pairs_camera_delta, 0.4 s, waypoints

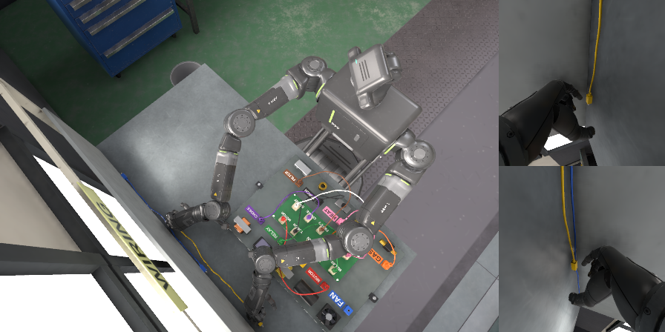R -285 183 1143, -60 -27 76, -64 72 -25, 43, tips 15 7 124, 15 86 125, 6 44 74, -10 40 66, -21 39 60. L 53 514 1022, 48 80 36, 80 -57 19, 43, tips 15 -7 124, 15 -86 125, 6 -44 74, -10 -40 66, -22 -39 60. Base. Camera 1169, -1 -33 -94

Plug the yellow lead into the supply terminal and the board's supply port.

R: position x=-3 y=+10 z=+18 grip=-1 thumb thumb_x=+0 thumb_y=+0 thumb_z=+0 index index_x=+0 index_y=+1 index_z=+0 middle middle_x=+0 middle_y=+0 middle_z=+0 ring ring_x=+0 ring_y=+0 ring_z=-1 little little_x=+0 little_y=+0 little_z=+0 | L: position x=-4 y=+11 z=+18 grip=+1 thumb thumb_x=+0 thumb_y=+1 thumb_z=+0 middle middle_x=+0 middle_y=+0 middle_z=+0 ring ring_x=+0 ring_y=+0 ring_z=+0 little little_x=+1 little_y=+0 little_z=-1 | base forward=+0 left=+0 turn_left=+0.0
